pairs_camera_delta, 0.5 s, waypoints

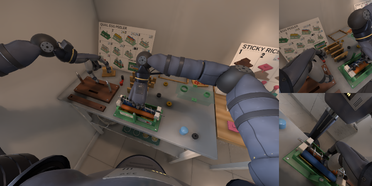R 7 68 518, -4 59 81, -21 78 -58, 0, tips 15 37 123, 17 51 126, 6 45 63, -10 43 56, -22 42 50. L -179 -88 509, 37 72 59, -51 68 -52, 64, tips 15 -7 124, 24 -86 125, 7 -86 126, -10 -40 66, -22 -39 59. Base. Head 6 52. Camera 542, 0 -61 -79

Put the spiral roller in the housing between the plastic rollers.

R: position x=+0 y=+6 z=+11 rotation rx=+0.1 ry=-0.3 rz=-0.3 grip=+1 thumb thumb_x=+8 thumb_y=+20 thumb_z=-8 index index_x=+2 index_y=-19 index_z=-9 middle middle_x=+0 middle_y=+0 middle_z=+1 ring ring_x=+0 ring_y=-1 ring_z=+0 little little_x=+1 little_y=+0 little_z=+0 | L: position x=+1 y=+0 z=-1 rotation rx=+0.2 ry=-0.4 rz=+0.1 grip=+1 thumb thumb_x=-1 thumb_y=+0 thumb_z=+0 index index_x=+0 index_y=+0 index_z=+0 middle middle_x=+0 middle_y=+0 middle_z=+0 ring ring_x=+0 ring_y=-1 ring_z=-1 little little_x=+0 little_y=+0 little_z=+0 | base forward=+0 left=+0 turn_left=+0.0 | head pan=+0.7 tilt=+0.1
